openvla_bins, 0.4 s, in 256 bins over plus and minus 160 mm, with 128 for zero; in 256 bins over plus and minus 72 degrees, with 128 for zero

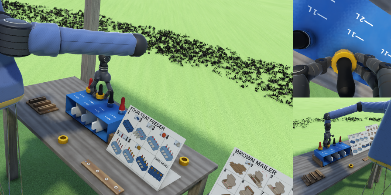R -302 -17 2066, -15 89 43, -94 -27 23, 48, tips 0 -33 176, 15 38 178, -15 36 178. Base. Camera 1093, 14 -89 -43

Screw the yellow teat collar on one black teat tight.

127 129 126 117 194 159 55 128 128 128 128 128 128 128 128 128 128 128 128
